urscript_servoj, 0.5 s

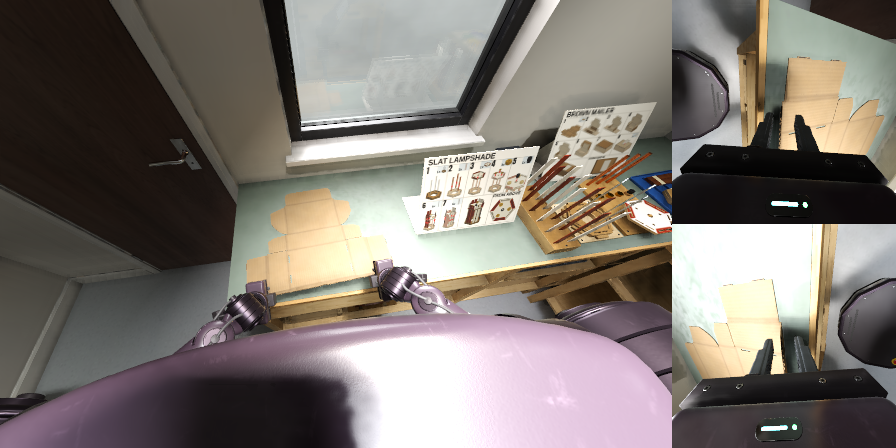R joints -24 37 -30 116 1 -58 133, 344 -179 69, 41 1 -91, -91 -4 -41, 30. L joints -18 45 -40 117 6 -59 145, 330 182 67, 41 2 -91, 91 4 41, 30. Torso joints 913. Base. Head -8 58. Camera 120 -9 789, 52 -7 -85, -14 -99 0
servoj([-0.4109, 0.6493, -0.5234, 2.0302, 0.0205, -1.0126, 2.3244]) # right
rq_move(185) # right
servoj([-0.3194, 0.7902, -0.7060, 2.0492, 0.1016, -1.0385, 2.5255]) # left
rq_move(186) # left
set_torso([0.913])
set_base([0.000, 0.000, 0.0000])
set_head([-0.1396, 1.0134])

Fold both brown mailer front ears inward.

servoj([-0.3815, 0.6375, -0.5172, 1.9719, -0.0230, -0.9642, 2.3362]) # right
rq_move(255) # right
servoj([-0.2938, 0.7603, -0.7321, 1.9988, 0.1323, -1.0231, 2.5104]) # left
rq_move(255) # left
